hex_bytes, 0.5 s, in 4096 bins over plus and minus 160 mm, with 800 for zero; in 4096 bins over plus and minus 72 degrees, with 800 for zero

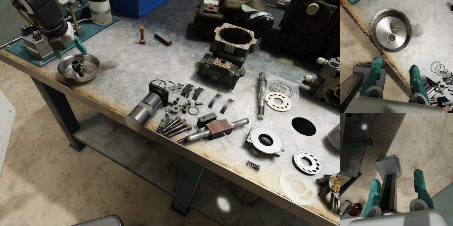R 113 202 -134, 0 100 0, 27 0 -96, 72. L -282 372 543, 3 94 33, 98 -9 17, 60. Camera 530, 4 76 64, 100 -5 0

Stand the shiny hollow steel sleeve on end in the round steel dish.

done
